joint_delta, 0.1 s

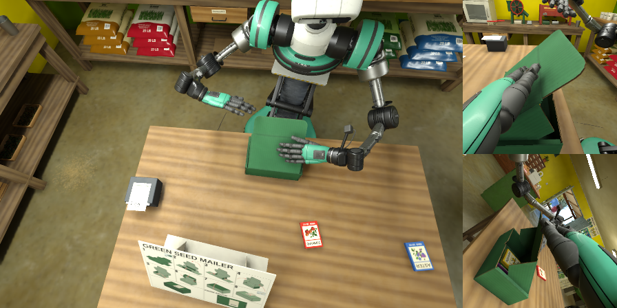R joints 48 45 -6 99 113 -94 -72, 491 -206 997, 25 47 -85, -26 88 40, 28, tips 55 104 74, 26 140 101, 4 153 102, -18 144 97, -39 122 86. L joints 55 37 -30 91 107 -89 -13, 474 95 918, -53 -39 -75, -46 88 -13, 30, tips 56 -104 74, 27 -145 96, 4 -152 103, -18 -145 97, -40 -123 85. Torso joints 179. Base. Camera 959 0 1778, -37 -17 -91, -35 94 -4

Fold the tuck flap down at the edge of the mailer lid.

R484462483568485534411501t500500500i500503496m500500500r500500500l500502498 L558460486398538442545499t500500500i500500500m500500500l500500500 B500500500
